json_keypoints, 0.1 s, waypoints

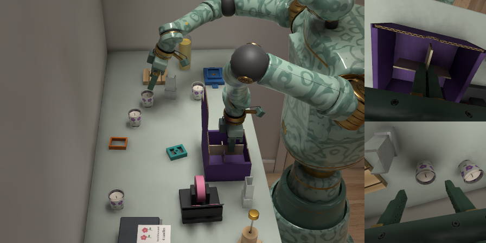R 589 -267 116, 34 -3 -94, 12 99 1, 70. L 339 63 77, 1 -1 -100, 2 100 -1, 2. Base. Camera 571 1191 1170, -5 -76 -65, -100 6 0
{"right": {"points": [548.4, -263.2, 228.6, 583.9, -311.4, 115.3, 594.9, -222.3, 116.4]}, "left": {"points": [337.9, 63.9, 197.3, 339.7, 74.1, 77.2, 339.2, 52.3, 77.4]}, "base": [0.0, 0.0, 0.000]}

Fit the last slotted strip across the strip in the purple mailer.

{"right": {"points": [548.4, -263.1, 228.2, 583.8, -311.3, 114.9, 594.8, -222.2, 116.0]}, "left": {"points": [339.6, 63.9, 186.2, 340.5, 73.1, 66.2, 340.4, 53.1, 66.3]}, "base": [-0.1, 0.1, 0.000]}
